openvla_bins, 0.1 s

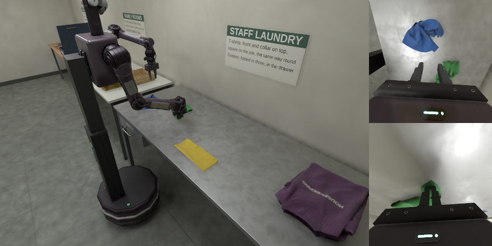R -50 -51 1718, -8 52 85, -96 20 -21, 6. L -270 -390 1802, 3 84 54, 81 -34 47, 37. Base. Camera 1693, -4 -84 -54

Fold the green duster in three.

128 132 121 127 135 132 18 128 128 128 128 128 128 85 128 128 128
